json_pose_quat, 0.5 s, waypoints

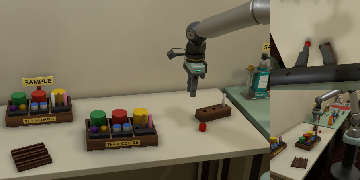R 252 -402 970, 0 0 -100, -8 -100 0, 30. Camera 745 754 1573, -21 -87 -44, -97 23 2
{"arm": {"position": [0.252, -0.402, 0.970], "rotation": [0.002, -0.999, 0.039, -0.001], "gripper": 0.030}}

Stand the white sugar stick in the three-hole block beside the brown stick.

{"arm": {"position": [0.086, -0.460, 0.954], "rotation": [0.002, -0.999, 0.039, 0.001]}}
